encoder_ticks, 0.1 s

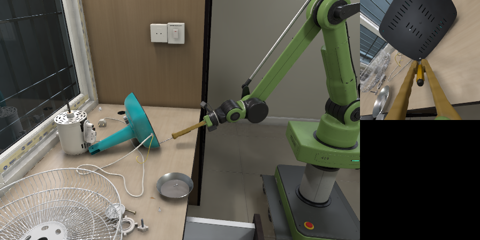R joints 68 29 146 -8 21 -137, 339 -785 53, 29 -89 -36, -86 -7 -51, 8. Torso joints 14. Camera 1252 -644 606, -88 -12 -46, -13 99 0
2827,2377,3705,1959,2290,486,8,14

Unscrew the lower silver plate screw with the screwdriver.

2826,2377,3706,1964,2286,217,0,14
